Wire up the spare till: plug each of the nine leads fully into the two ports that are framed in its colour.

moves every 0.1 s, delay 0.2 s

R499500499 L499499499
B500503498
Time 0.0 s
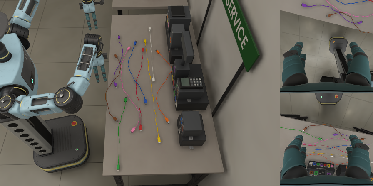C558 R445748440500600500476500597112t519434631i519566631m481566631r481434631e425704367 L427734525500600500525500403112t519566631i519434631m481434631r481566631e353692541

B501512493
R499499499 B503525486
B505538479
B506548474
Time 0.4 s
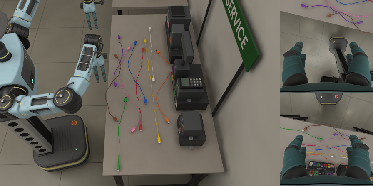C558 R445748440500600500477500597112t519434631i519566631m481566631r481434631e425704368 L428733525500600500523500403112t519566631i519434631m481434631r481566631e354692542

B507555470
B508559467
B508559467
L499499497 B508557468
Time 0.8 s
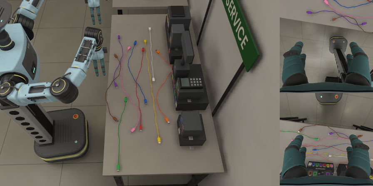C558 R444747454500600500486500599112t519434631i519566631m481566631r481434631e417704383 L434734541500600500515500401112t519566631i519434631m481434631r481566631e363692564

B507551471
B506543476
B504532482
B502520489
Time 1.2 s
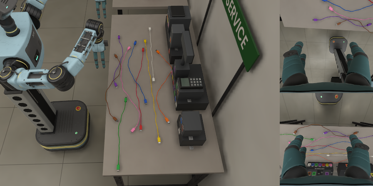C558 R445748466500600500494500600112t519434631i519566631m481566631r481434631e411704397 L442734553500600500506500400112t519566631i519434631m481434631r481566631e372692582

hold
hold
hold
hold
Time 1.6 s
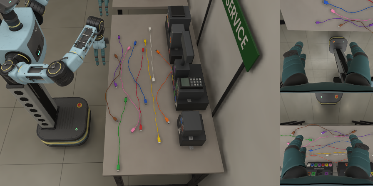C558 R445747468500600500496500600112t519434631i519566631m481566631r481434631e410705400 L444733555500600500505500400112t519566631i519434631m481434631r481566631e375692586

hold
hold
hold
hold
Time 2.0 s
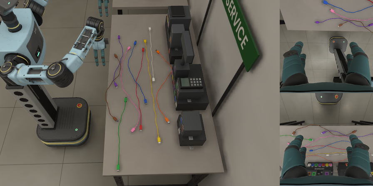C558 R445748468500600500496500600112t519434631i519566631m481566631r481434631e410704401 L444734555500600500505500400112t519566631i519434631m481434631r481566631e375692586

hold
hold
hold
hold
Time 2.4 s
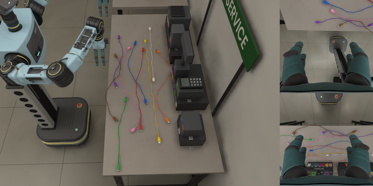C558 R445747468500600500496500600112t519434631i519566631m481566631r481434631e410704401 L444733555500600500504500400112t519566631i519434631m481434631r481566631e375692586

hold
hold
hold
hold
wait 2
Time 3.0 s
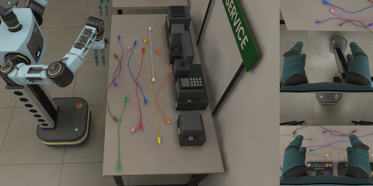C558 R445747468500600500496500600112t519434631i519566631m481566631r481434631e410704401 L444734555500600500505500400112t519566631i519434631m481434631r481566631e375692586

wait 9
R505499493500500496500t500508500i500492500m500492500r500508500 L499495499t500492500i500508500m500508500r500492500
R513499485500500492500t500512500i500488500m500488500r500512500 L499490499t500488500i500512500m500512500r500488500
R525499474501500486500t500511500 Lt500488500i500512500m500512500r500488500
R535499464501500481500t500511499i500489499m500489499r500511499 L498494498t500489500i500511500m500511500r500489500
R545500455501500475500t500511500i500489500m500489500r500511500 Lt500489500i500511500m500511500r500489500
R552499449501500471500t500511495i500489497m500489497r500511497 Lt500489495i500511497m500511497r500489497
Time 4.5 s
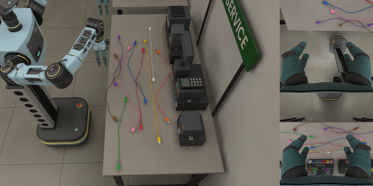C558 R450747463510600500496500600093t519446631i519555631m481555631r481445631e409705394 L444731555500600500505500400093t519554631i519445631m481445631r481555631e375691585

R557499447501500469500t500513488i500488490m500488490r500512490e482507460 Lt500489489i500511492m500511492r500489492
R558499446501500468500t500517482i500486485m500486485r500514485e480509461 Lt500483482i500513486m500513486r500487486
R558499446501501468500t500514484i500485483m500485483r500515483 Lt500486484i500516483m500516483r500484483
R557500447501501469500t500510489i500487487m500487487r500513487 Lt500489489i500513486m500513486r500487486
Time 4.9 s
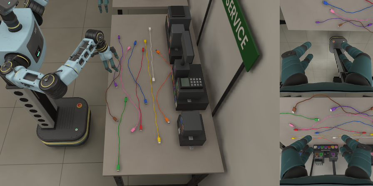C558 R467747449537593501496500600069t519459627i519543629m481543629r481457629e405706384 L444731555500600500505500400069t519542627i519456629m481456629r481544629e375691585

R552500451501500472500t500509494i500490490m500490490r500510490 Lt500491494i500510490m500510490r500490490
R546500458501500475500t500509497i500491494m500491494r500509494 Lt500491497i500508494m500508494r500492494
R534499468501500481500t500509499i500492497m500492497r500508497 Lt500491498i500508496m500508496r500492496
R523499478501500486500i500492499m500492499r500508499 Li500509498m500509498r500491498
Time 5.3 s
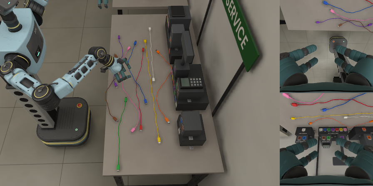C558 R487747431567575502497500600037t519474610i519527612m481527612r481473612e398711373 L444731555500600500505500400037t519526611i519472613m481472613r481528613e375691585

R512499487500500492500t500505498i500495497m500495497r500505497 Lt500494498i500505497m500505497r500495497
Rt500501500i500496500m500496500r500504500 Lt500499500i500504500m500504500r500496500
Rt500503498i500495497m500495497r500505497 Lt500496498i500505497m500505497r500495497
Rt500499501i500501501m500501501r500499501 Lt500501501i500500501m500500501r500500501
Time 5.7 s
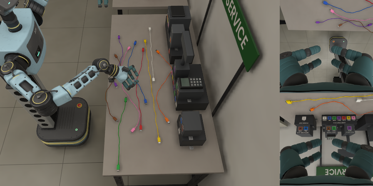C558 R498747422579561503496500600018t519484608i519518608m481518608r481482608e396715370 L444731555500600500505500400018t519516608i519481609m481481609r481519609e375691585

Ri500500501m500500501r500500501 Li500501501m500501501r500499501
hold
hold
L498499500
R498499500
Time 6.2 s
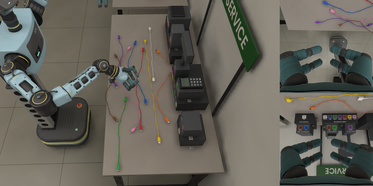C558 R498747422580560503496500600018t519483609i519517609m481517609r481483609e396715369 L444731555500600500505500400017t519516609i519483609m481483609r481517609e375691585

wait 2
R499499500
hold
R499499500
L498500498499500500500
L500501492496500499500
L502503482489500499500
L506505467481499498500e503503500
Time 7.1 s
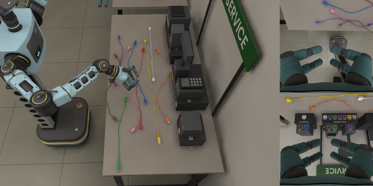C558 R498746422580560503497500600018t519483609i519517609m481517609r481483609e396715370 L443731555500600499505499400017t519516609i519483609m481483609r481517609e375692586

L510504452471497497500e504505500
L514499438462493496500e504506501
L518490429453489497500e505511503
L524476425445483499500e505514504
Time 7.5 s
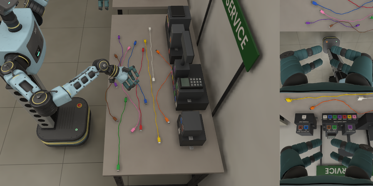C558 R498746422580560503497500600018t519483609i519517609m481517609r481483609e396715370 L446733542502597476506476403017t519516609i519484609m481484609r481517609e376693586

L533460431438475501500e506517505
L545446444434466505500e504518506
L559437466431458511500e504520506
L571439492432451516500e505520505
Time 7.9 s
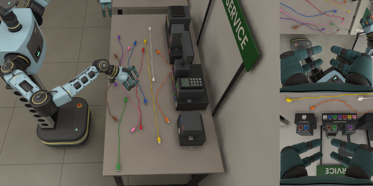C558 R498746422580560503497500600018t519483609i519517609m481517609r481483609e396715370 L455724516514565425523425438017t519517609i519484609m481484609r481516609e377697587

L579452518436447522500e507521503
L580473538442444528500e508521502
L573500550448445533500e509519500
L559526552456448537500e511518498
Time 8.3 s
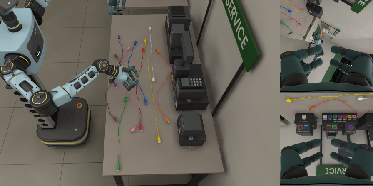C558 R498746422580560503497500600018t519483609i519517609m481517609r481483609e396715369 L481703513554507416550417525017t519517609i519484609m481484609r481516609e380703588

L542548546465452539500
L524560537473457539500
L509564527480462537500e513514493
L496565520486467535500e513512492
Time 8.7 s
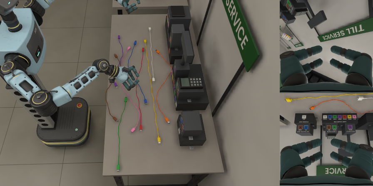C558 R498746422580560503497500600018t519483609i519517609m481517609r481483609e396715369 L502712530591507459541467585017t519517609i519484609m481484609r481516609e383708587

L486561514490472533500e512510492
L480554510493476529500e511508492
L478545506495481525500e509506493
L479534504497486520500e508506494
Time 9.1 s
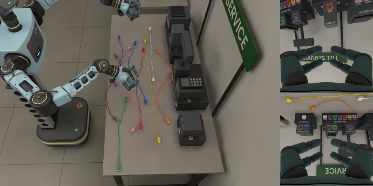C558 R498746422580560503497500600018t519483609i519517609m481517609r481483609e396715369 L501734538591540490514495599017t519517609i519484609m481484609r481516609e386712585

L484523502498491514500
L490512501499495508500
hold
hold
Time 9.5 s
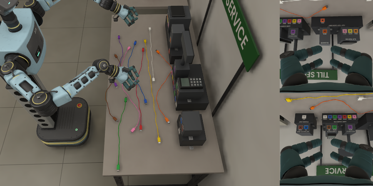C558 R498746422580560503497500600018t519483609i519517609m481517609r481483609e396715369 L495746540581559501498500600017t519517609i519484609m481484609r481516609e388714584

hold
Rm500495503r500505503
hold
Rm500495503r500505503
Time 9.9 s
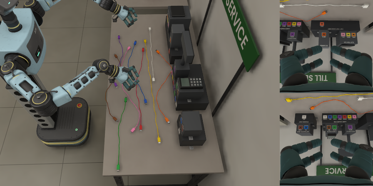C558 R498746422580560503497500600018t519483609i519517609m481516610r481484610e396715369 L494747540580560502497500600017t519517609i519484609m481484609r481516609e388713584

Rm500495502r500505502
Rm500495502r500505502
Rm500494502r500506502
Rm500494502r500506502
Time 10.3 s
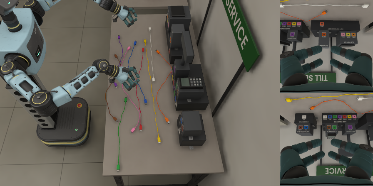C558 R498746422580560503497500600018t519483609i519517609m481510613r481490613e396715369 L494747540580560502497500600017t519517609i519484609m481484609r481516609e388713584

Rm500496502r500504502
Rm500498503r500502503
Rm500500503r500500503
Rm500501504r500499504
Rm500502504r500498504
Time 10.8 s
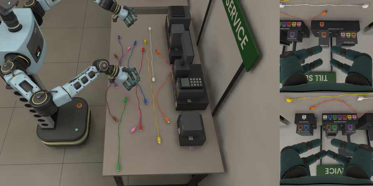C558 R498746422580560503497500600018t519483609i519517609m481507618r481493618e396715369 L494747540580560502497500600017t519517609i519484609m481484609r481516609e388713584

Rm500502504r500498504
Rm500503504r500497504 Lm500505503r500495503
Rm500503504r500497504
Rm500504504r500496504 Lm500505503r500495503
Rm500504504r500496504 Lm500505503r500495503
Rm500504504r500496504 Lm500505502r500495502
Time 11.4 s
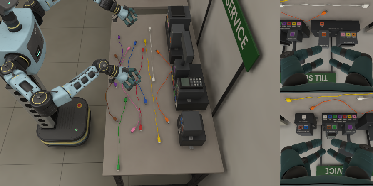C558 R498746422580560503497500600018t519483609i519517609m481511624r481489624e396715369 L494747540580560502497500600017t519517609i519484609m481487612r481513612e388713584

Rm500505503r500495503 Lm500506502r500494502
Rm500505503r500495503 Lm500506502r500494502
Rm500505503r500495503 Lm500503503r500497503
Rm500504503r500496503 Lm500501503r500499503
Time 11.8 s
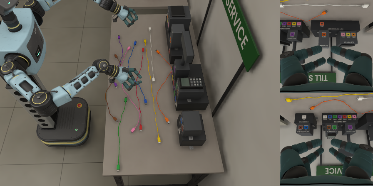C558 R498746422580560503497500600018t519483609i519517609m481516628r481484628e396715369 L494747540580560502497500600017t519517609i519484609m481493614r481508614e388713584

Rm500503502r500497502 Lm500499504r500501504
Lm500498504r500501504
Lm500498504r500502504
Lm500497504r500503504
Lm500497504r500504504
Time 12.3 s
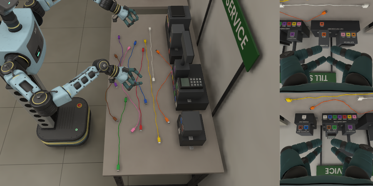C558 R498746422580560503497500600018t519483609i519517609m481521631r481479631e396715369 L494747540580560502497500600017t519517609i519484609m481491621r481509621e388713584

Lm500496504r500504504
Lm500496504r500504504
Lm500496504r500504504
Lm500495504r500505504
Lm500495503r500505503
Lm500495503r500505503
Lm500496503r500504503
